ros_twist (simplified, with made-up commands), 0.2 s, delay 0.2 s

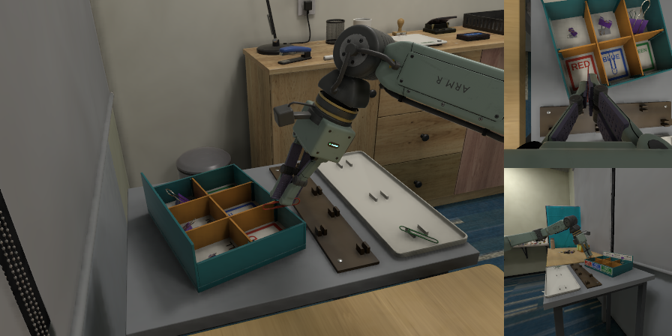R 789 -84 91, 43 -14 -89, -5 -99 13, 1. Base. Camera 991 464 441, -23 -86 -46, -96 28 -5

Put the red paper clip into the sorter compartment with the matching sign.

twist: {linear: {x: 0.025, y: -0.002, z: -0.118}, angular: {x: -0.03, y: -0.02, z: 0.20}}
gripper: {position: 0.000}
cmd_vel: {linear: {x: 0.000, y: 0.000}, angular: {z: 0.00}}
